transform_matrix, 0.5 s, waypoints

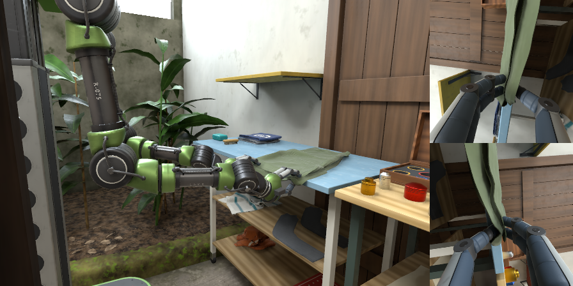R 666 -247 802, 97 20 10, -10 -2 99, 0, tips 0 -9 146, 12 7 148, -12 9 148. L 645 -40 804, 99 0 11, 11 0 -99, 1, tips 0 18 143, 12 0 145, -12 0 146. Base. Camera 84 -906 1073, 40 90 -18, 92 -40 0
right matrix: -0.205 -0.099 0.974 0.666 0.979 -0.018 0.204 -0.247 -0.003 0.995 0.101 0.802; gripper: 0.000; thumb: 0.000 -0.009 0.146; index: 0.012 0.007 0.148; middle: -0.012 0.009 0.148
left matrix: -0.002 0.107 0.994 0.645 -1.000 0.001 -0.002 -0.040 -0.001 -0.994 0.107 0.804; gripper: 0.001; thumb: 0.000 0.018 0.143; index: 0.012 0.000 0.145; middle: -0.012 0.000 0.146
base: 0.000 0.000 0.000

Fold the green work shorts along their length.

right matrix: -0.205 -0.078 0.976 0.655 0.979 -0.018 0.204 -0.248 0.001 0.997 0.080 0.806; thumb: 0.000 0.019 0.129; index: 0.012 -0.015 0.136; middle: -0.012 -0.016 0.136
left matrix: -0.003 0.076 0.997 0.632 -1.000 -0.005 -0.002 -0.042 0.004 -0.997 0.076 0.806; gripper: 0.000; thumb: 0.000 -0.002 0.134; index: 0.012 0.015 0.137; middle: -0.012 0.019 0.135
